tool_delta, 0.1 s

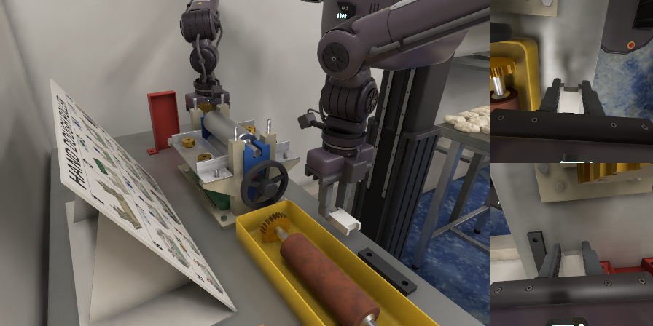R -102 341 816, 0 100 0, -88 0 -48, 31. L 160 343 470, 0 100 0, 88 0 47, 31. Base. Camera 391, 0 47 88, 100 1 0

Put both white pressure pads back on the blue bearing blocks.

R506500456500500494492 L506495458500500508490 B500500500
